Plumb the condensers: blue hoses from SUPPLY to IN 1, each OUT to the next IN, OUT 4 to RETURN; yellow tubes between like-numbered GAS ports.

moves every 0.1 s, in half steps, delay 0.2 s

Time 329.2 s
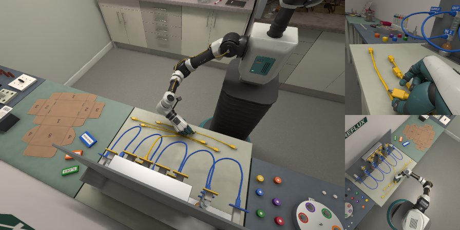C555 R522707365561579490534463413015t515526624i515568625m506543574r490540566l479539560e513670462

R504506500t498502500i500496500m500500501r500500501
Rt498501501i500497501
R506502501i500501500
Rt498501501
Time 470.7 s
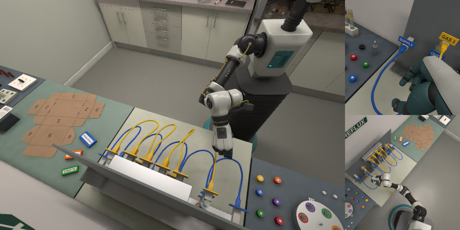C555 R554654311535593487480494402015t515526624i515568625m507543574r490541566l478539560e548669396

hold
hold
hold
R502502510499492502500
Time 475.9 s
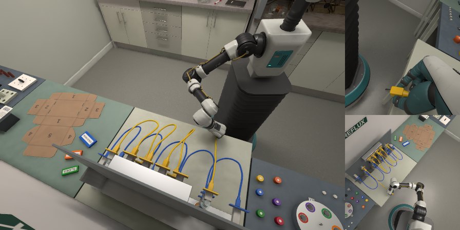C555 R561710365508597522593501464004t515532625i516559626m507543574r490541566l479539560e527667439

R503456499t502522492i504478491m500500497r500500497
R502432496500504500500t502516495i503484494m500500497r500500497l501501497
R501418487500510500500m500500497
R501414468500524500500t502518494i503482493m500500497r500500497l500500498
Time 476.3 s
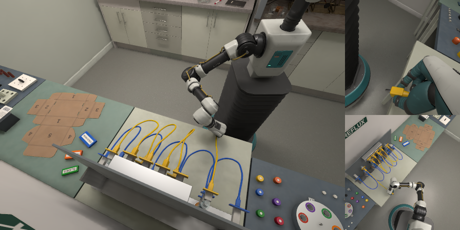C555 R561706365507597522593501464003t515532625i516557626m507544570r490540563l479539557e525664439

R501416448500540500500m500500497l500500498
R500414435500552500500t502521493i503479491m500500497r500501497l500500498
R499414428498558499500t503524491i503476489m500500497l500501498
R497414427496560498500t504527490i504474488m500501498
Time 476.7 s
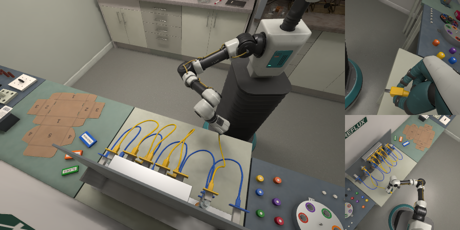C555 R561689358511597521585502448003t515532625i517558626m507544566r490540559l479539554e518653436

R495414428495562498500t504530488i505471486m500501498r500501499l500501499
R490414432493560495500t505532486i506469484l500501499
R487416435494560493500r499501499
R484416438492560492500r499501499
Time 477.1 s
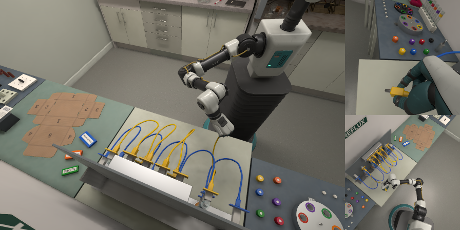C555 R560670342519597512555499416003t514533625i516557626m507545563r490541557l479541552e520653428

R483420444491560491500l500501500
R479424449489558491500
R476428455487558490500
R474432460486558487500
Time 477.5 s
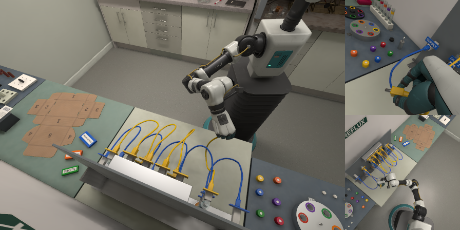C555 R556653328528596496513492401003t515533625i516557626m507545563r490543556l478542551e526659416

R474436465487556485500
R470442469487556485500
R468448473487558485500
R466456478489556484500
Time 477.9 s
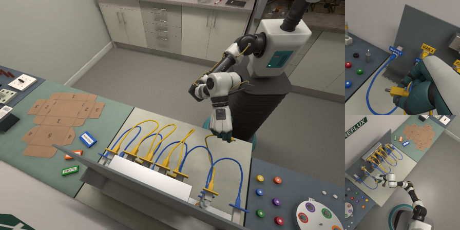C555 R550638318531592474470484406003t515533625i516557626m507545563r490543556l478542551e535662403

R464464482489556484500
R461472485489558484500
R459478489491558485500
R457486490492558488500
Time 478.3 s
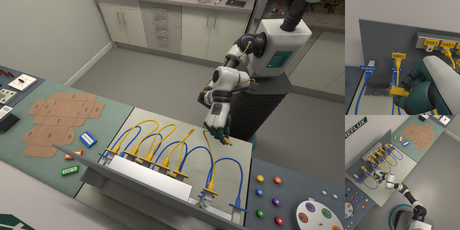C555 R542629312527584454432483429003t515533625i516557626m507545563r490543556l478542551e547663391

R452492490494558489500
R452500490495558491500
R448504490497560492500
R448506488497560492500
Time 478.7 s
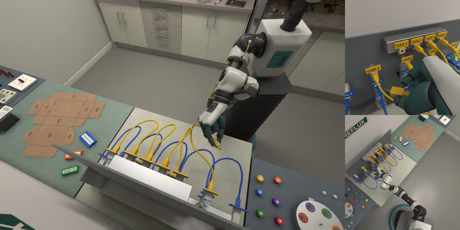C555 R532625309513579440407488465003t515533625i516557626m507545563r490543556l478542551e558662382

R449508486496560494500
R452508485495560496500
R455506482495558496500
R462502477495548496500t503529488i506472486
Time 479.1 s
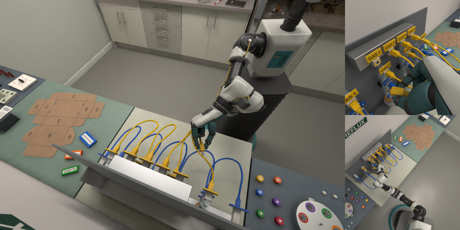C555 R519627306491577436400495508003t515533625i516557626m507545563r490543556l478542551e565658376

R468500468495536496500t502521493i504479492r500501499l500500499
R476498465496520498500t501516495i503484494
R484498467t501517494i503482493
R490496474t501516495i503483494l501500500
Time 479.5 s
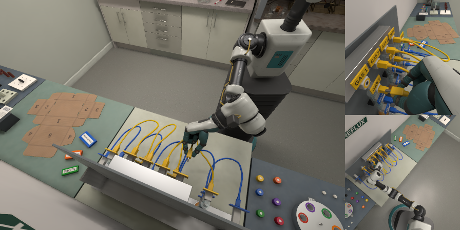C555 R509628300471575441410499543003t514533625i516557626m507545563r490543556l478542551e569649370

R493496482
R498496490
Rt502516495
hold
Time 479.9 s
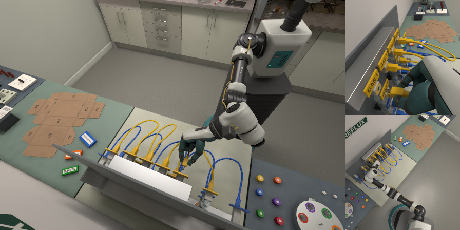C555 R506628294470575441411500546004t514532625i516558626m507545563r490543555l478542550e569643367

hold
hold
hold
R502496505
